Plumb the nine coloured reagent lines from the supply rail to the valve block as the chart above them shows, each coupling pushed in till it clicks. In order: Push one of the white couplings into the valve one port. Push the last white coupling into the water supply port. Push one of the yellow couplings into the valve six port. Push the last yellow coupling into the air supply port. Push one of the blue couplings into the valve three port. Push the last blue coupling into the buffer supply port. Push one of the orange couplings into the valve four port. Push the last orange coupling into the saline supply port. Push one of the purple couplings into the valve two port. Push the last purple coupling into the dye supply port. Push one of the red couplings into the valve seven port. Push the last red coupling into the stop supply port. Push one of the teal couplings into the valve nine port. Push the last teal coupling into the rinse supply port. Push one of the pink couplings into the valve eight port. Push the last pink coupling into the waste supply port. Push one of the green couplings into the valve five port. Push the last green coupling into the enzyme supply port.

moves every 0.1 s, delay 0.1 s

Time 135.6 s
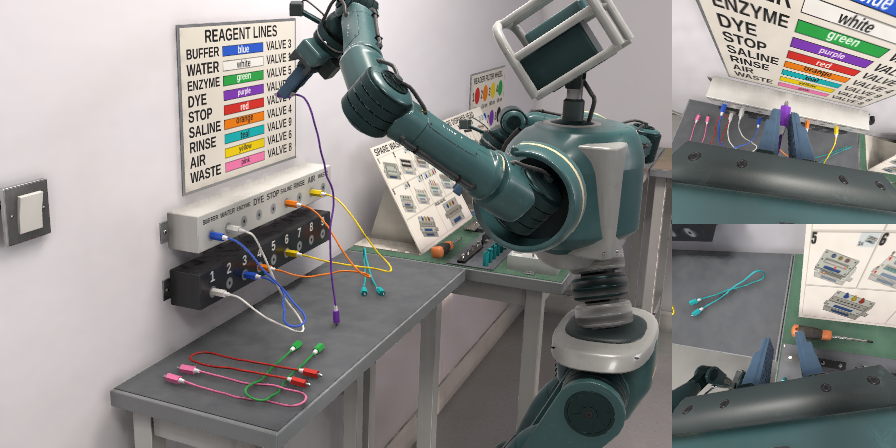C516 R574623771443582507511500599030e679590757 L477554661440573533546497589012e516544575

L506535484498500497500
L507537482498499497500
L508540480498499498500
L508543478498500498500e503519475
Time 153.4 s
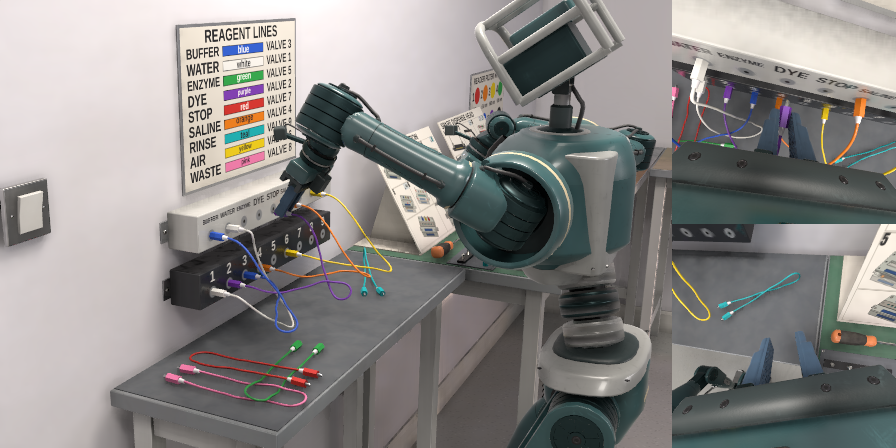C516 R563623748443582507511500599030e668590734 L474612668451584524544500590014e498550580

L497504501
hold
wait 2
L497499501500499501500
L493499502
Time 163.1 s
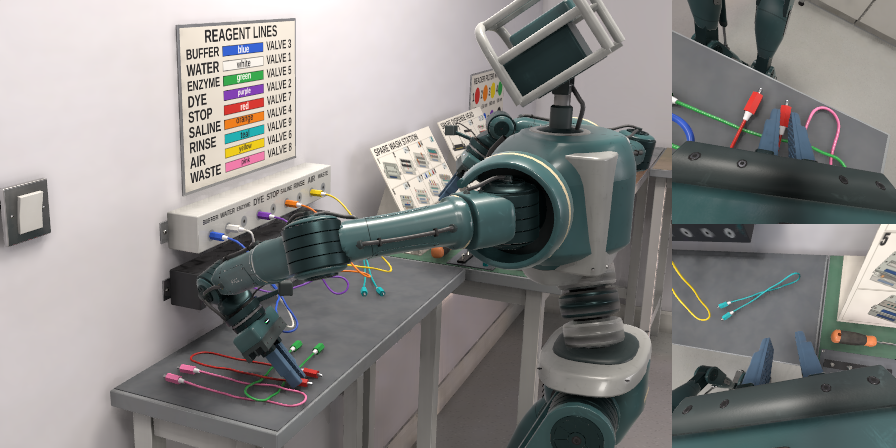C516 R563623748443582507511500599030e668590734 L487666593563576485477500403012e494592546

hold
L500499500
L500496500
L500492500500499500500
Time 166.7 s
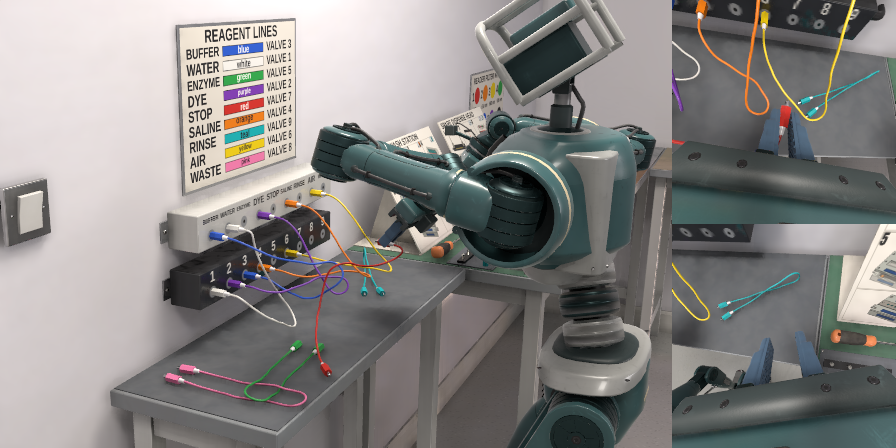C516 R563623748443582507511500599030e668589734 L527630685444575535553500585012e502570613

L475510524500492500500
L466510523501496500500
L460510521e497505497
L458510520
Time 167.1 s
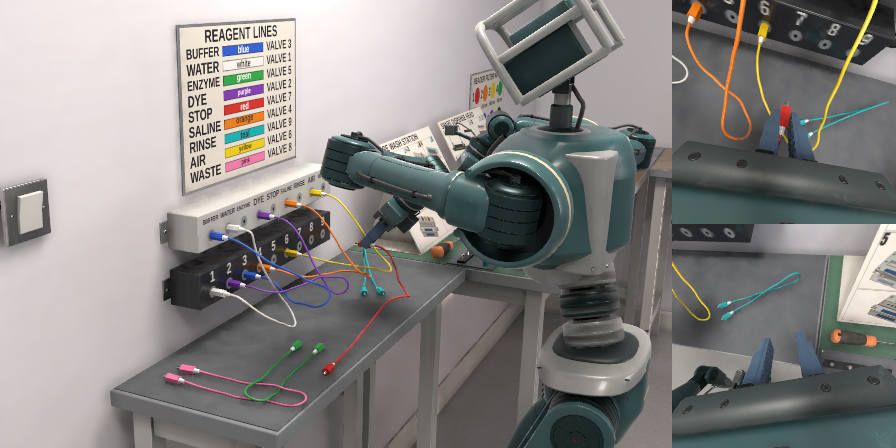C516 R563623748443582507511500599030e668589734 L516635695441575528542500591012e506575619

L459510519
L463509517
L469507514
L476506511
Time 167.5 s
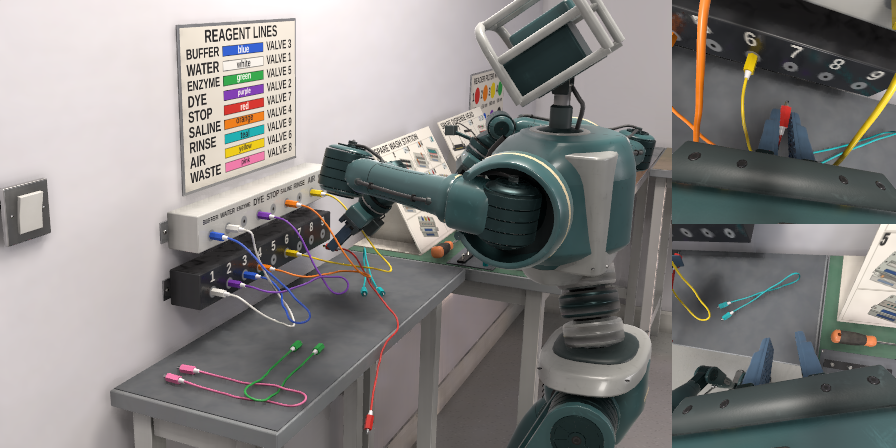C516 R563623748443582507511500599030e668590734 L498640704441576528542500591012e505580619

L483504507e501501502
L490502504
L496500502
hold
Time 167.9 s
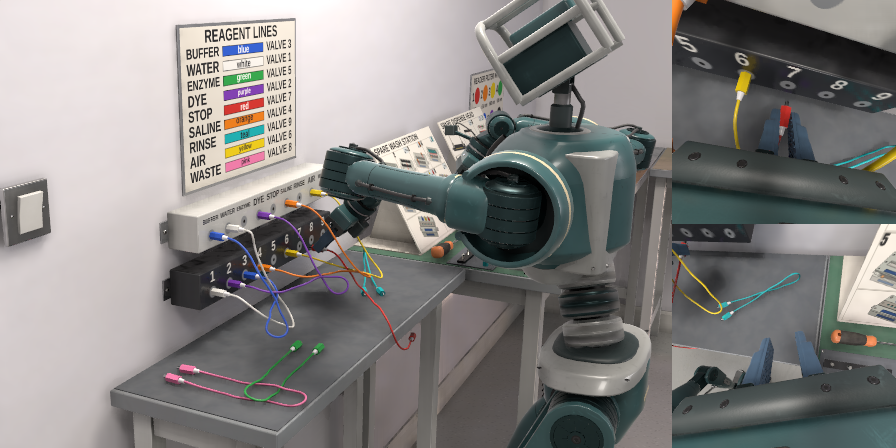C516 R563623748443582507511500599030e668589734 L493641706441575528543499590012e506580620

hold
hold
hold
hold
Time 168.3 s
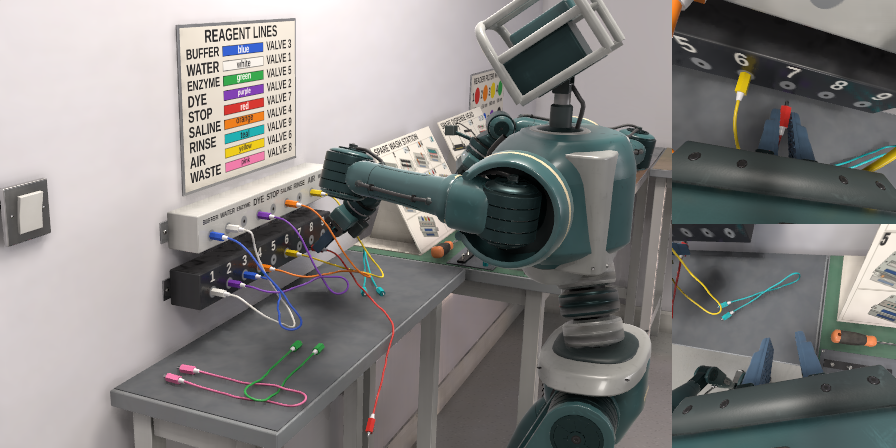C516 R563623748443582507511500599030e668589734 L493641706441575529543499590012e506581619

hold
hold
hold
hold
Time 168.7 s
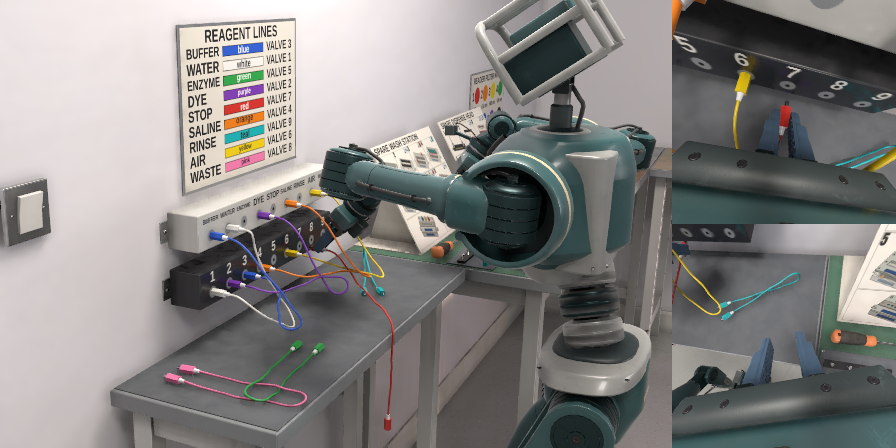C516 R563623748443582507511500599030e668589734 L493641706441575529543499590012e506580619

hold
hold
hold
hold
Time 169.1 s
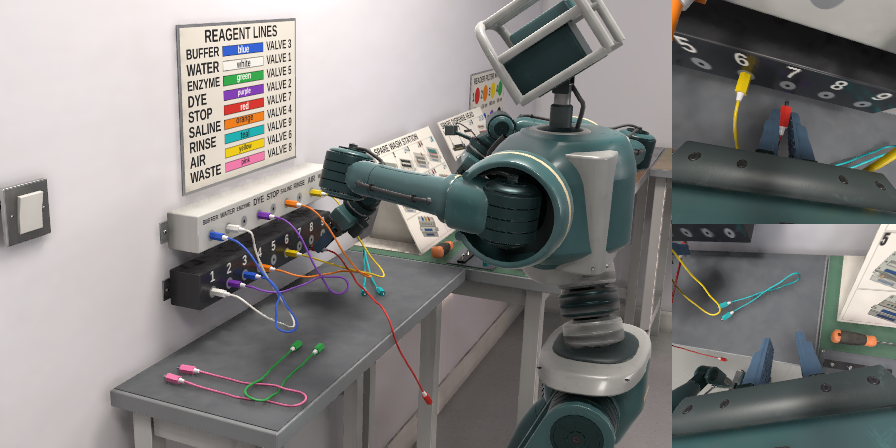C516 R563623748443582507511500599030e668589734 L493641706441575529543499590012e506580619

hold
hold
hold
hold
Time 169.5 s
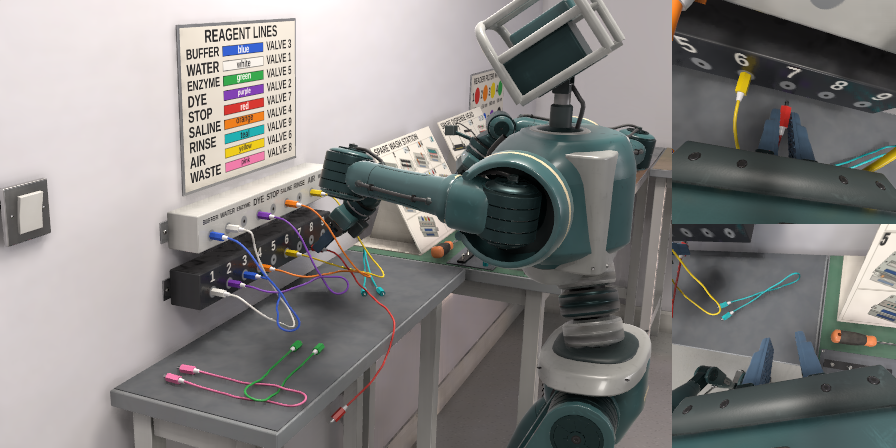C516 R563623748443582507511500599030e668589734 L493641706441575529543499590012e506580619

hold
hold
hold
hold
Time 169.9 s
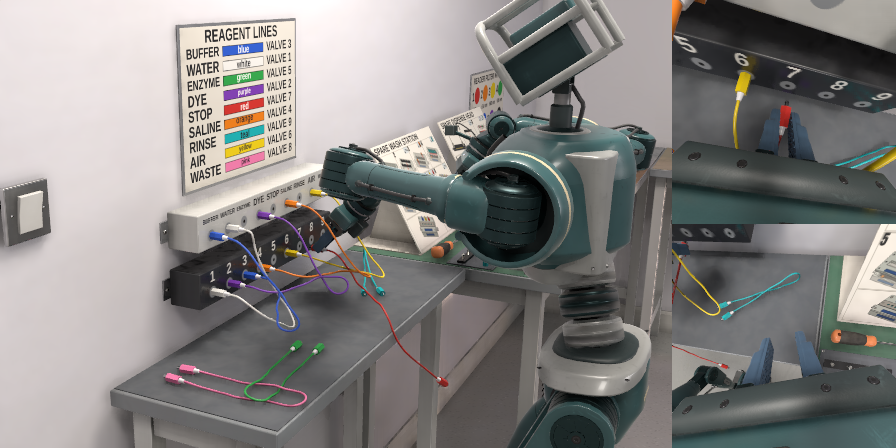C516 R563623748443582507511500599030e668589734 L493641706441575529543499590012e506580619

hold
hold
hold
hold
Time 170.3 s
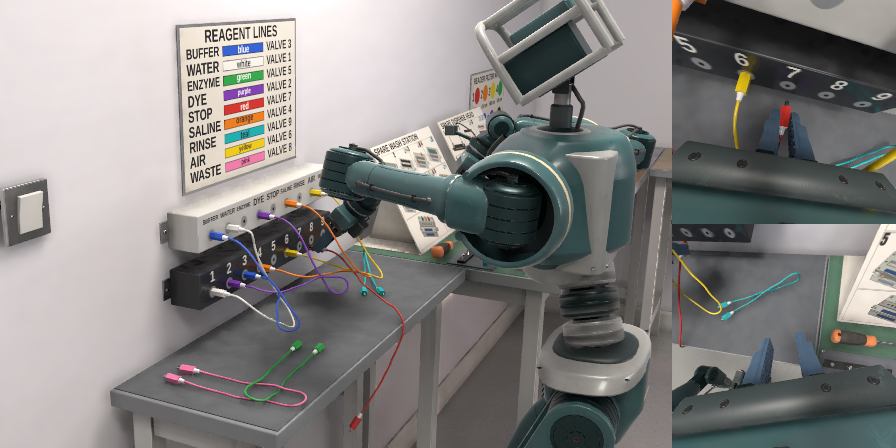C516 R563623748443582507511500599030e668589734 L493641706441575529543499590012e506580619

hold
hold
hold
hold
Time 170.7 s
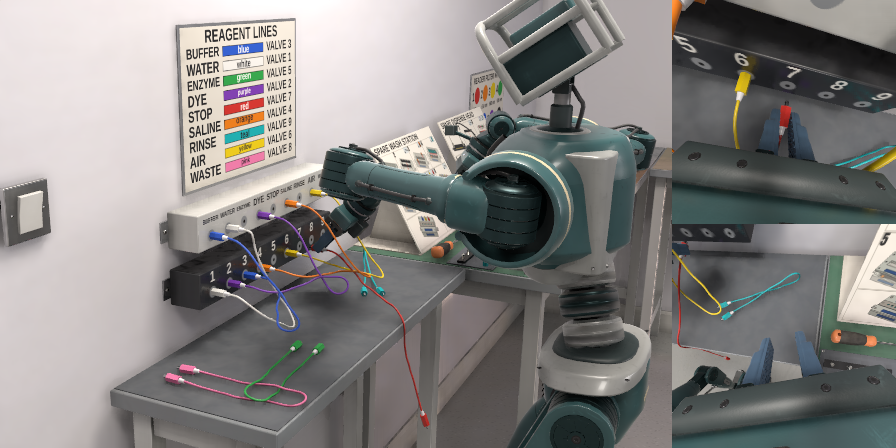C516 R563623748443582507511500599030e668589734 L493641706441575529543499590012e506581619

hold
hold
hold
hold
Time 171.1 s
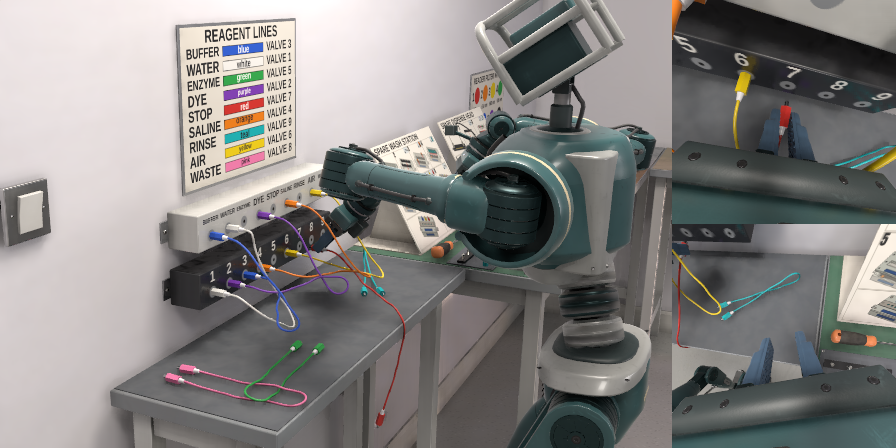C516 R563623748443582507511500599030e668589734 L493641706441575529543499590012e506581619

hold
hold
hold
hold
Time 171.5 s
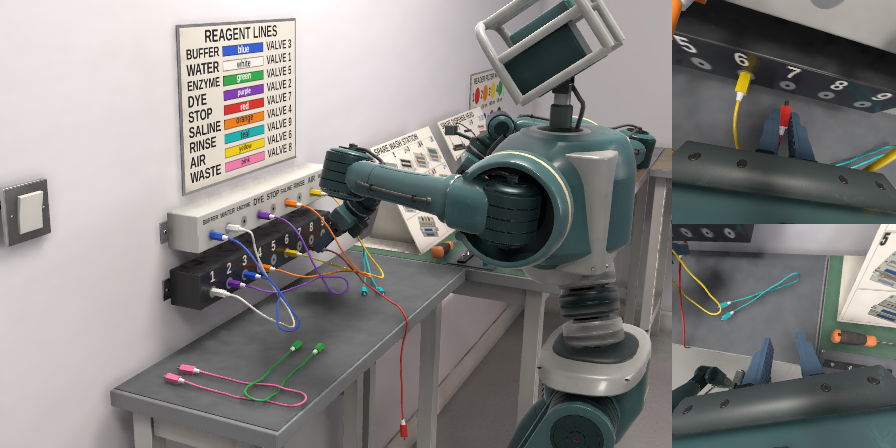C516 R563623748443582507511500599030e668589734 L493641706441575529543499590012e506580619

hold
hold
hold
hold
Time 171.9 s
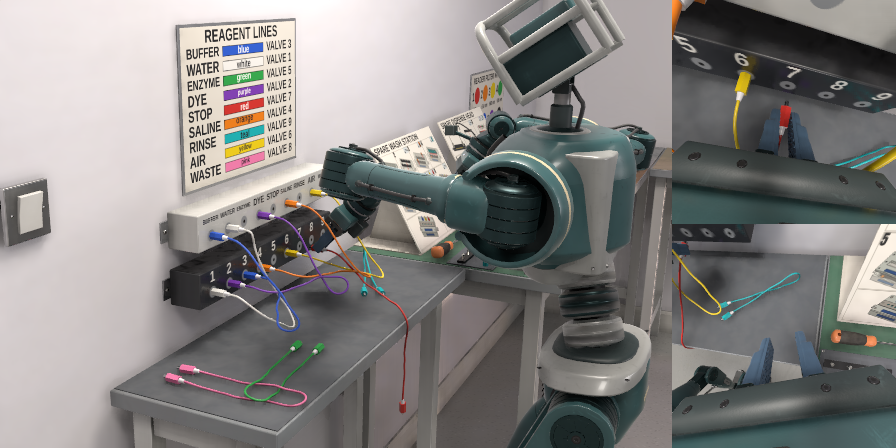C516 R563623748443582507511500599030e668589734 L493641706441575529543499590012e506581619

hold
hold
hold
hold
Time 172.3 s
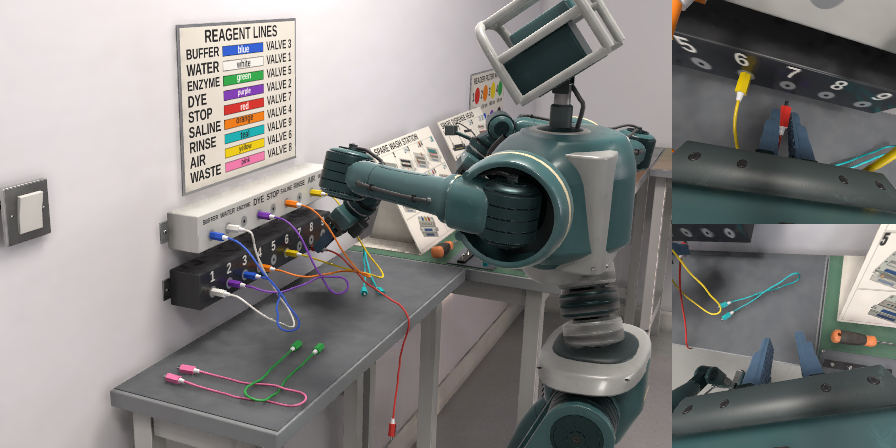C516 R563623748443582507511500599030e668589734 L493641706441575529543499590012e506580619

L496499501
L492499502
L490499503
L490499503500500501500
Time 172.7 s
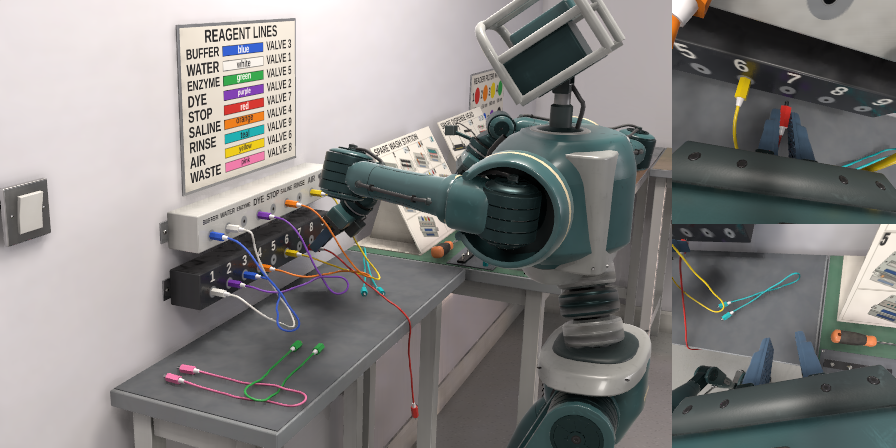C516 R563623748443582507511500599030e668589734 L491641707441576529543499590012e506581619

L491499503
L491500504
L492500505
L491499505
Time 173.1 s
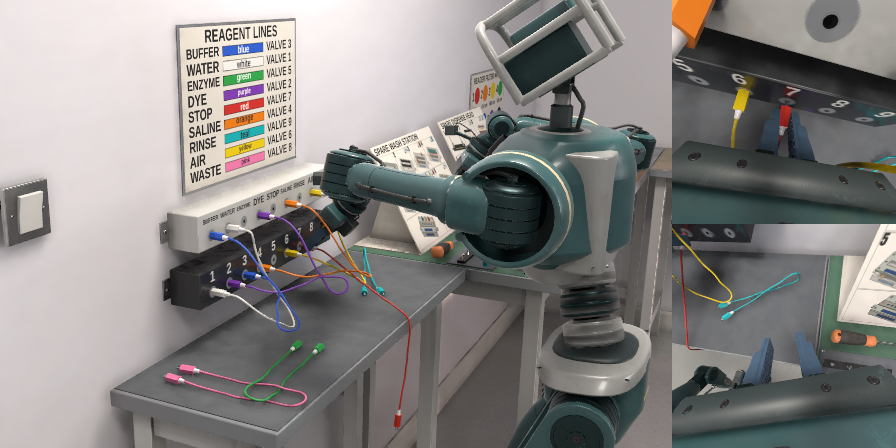C516 R563623748443582507511500599030e668589734 L487641708441575528543500590012e506582620

L490499505
L490499505
L490499505
hold
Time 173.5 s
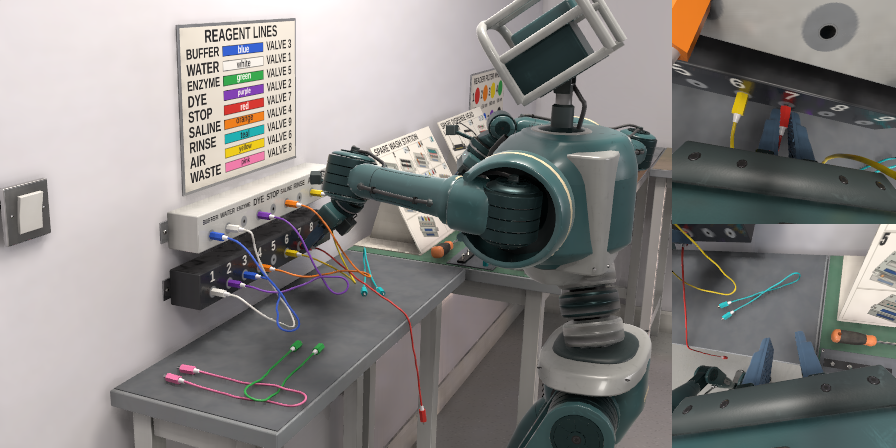C516 R563623747443582507511500599030e668589734 L486641708441576527543500590012e506582620

hold
L494499503
hold
hold
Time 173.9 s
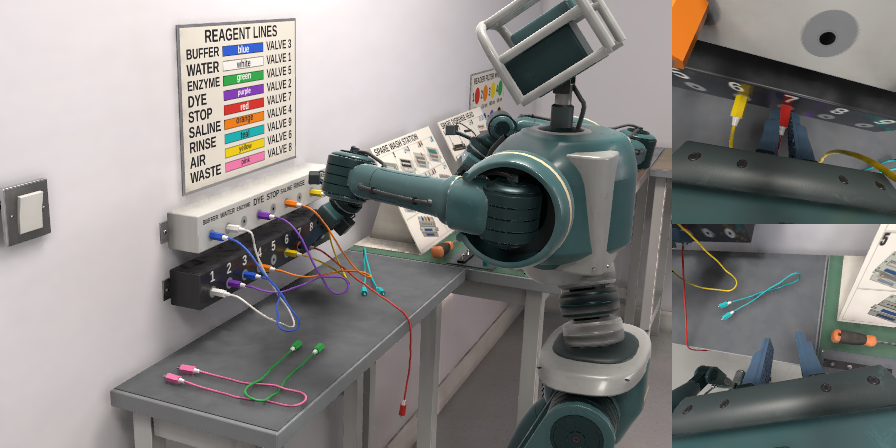C516 R563623747443582507511500599030e668589734 L486641709441576528543500590012e506582621

hold
L498499501
L501499500
L501499499
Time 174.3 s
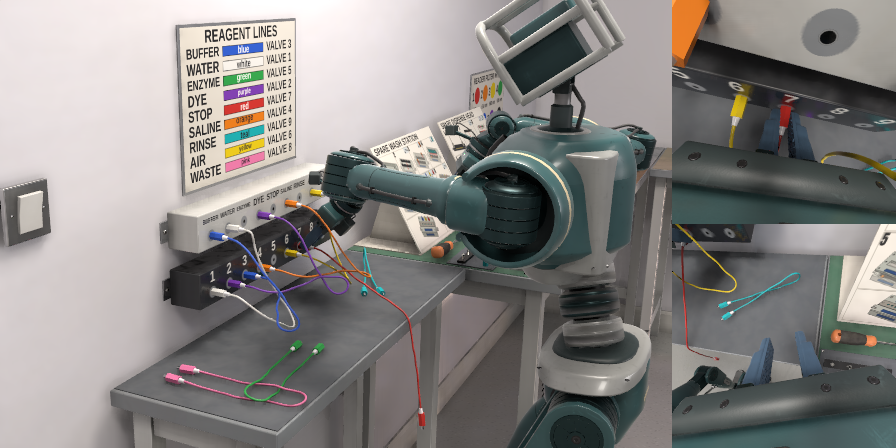C516 R563623748443582507511500599030e668589734 L486641709441575528543500590012e506582620

hold
hold
hold
hold
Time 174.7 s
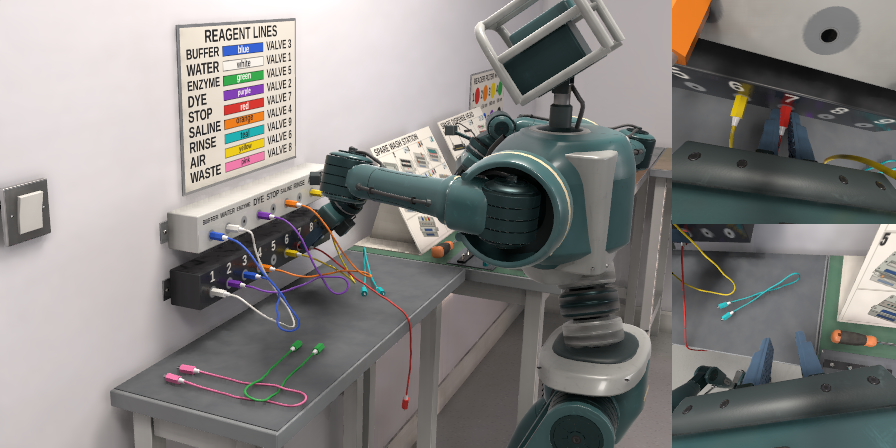C516 R563623748443582507511500599030e668589734 L486641709440575529543500590012e506582620

hold
hold
hold
hold
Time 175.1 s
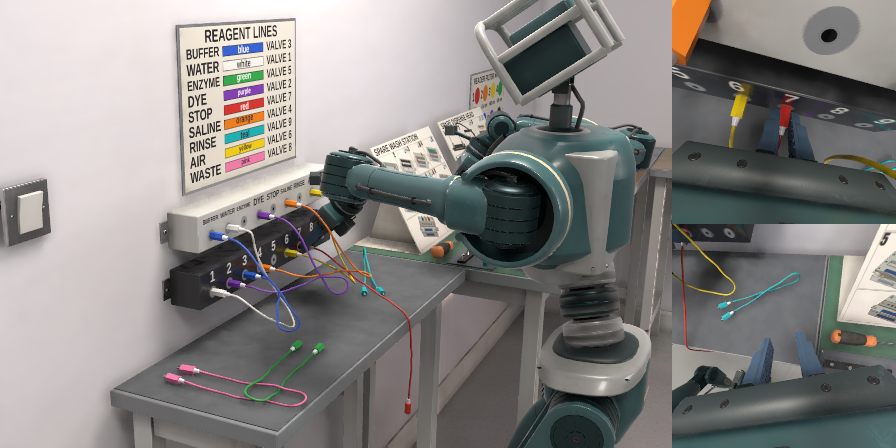C516 R563623748443582507511500599030e668589734 L486641709440575529543500590012e506582620

hold
hold
hold
hold
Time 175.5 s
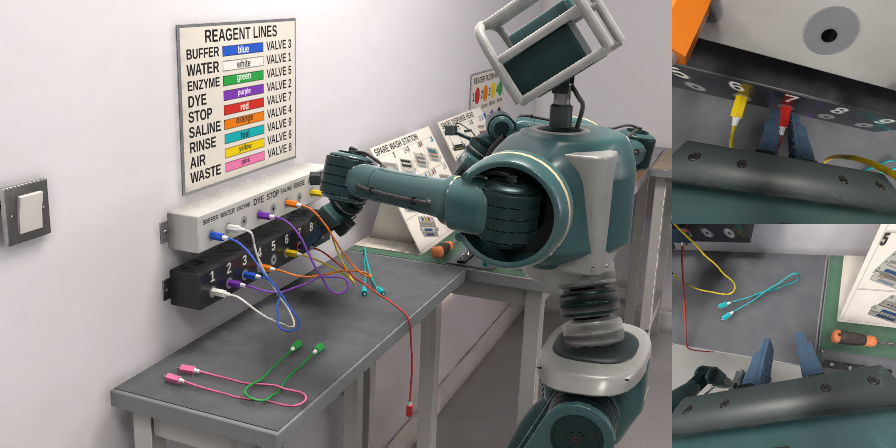C516 R563623748443582507511500599030e668589734 L486641709440575529543500590012e506582620

hold
hold
hold
hold
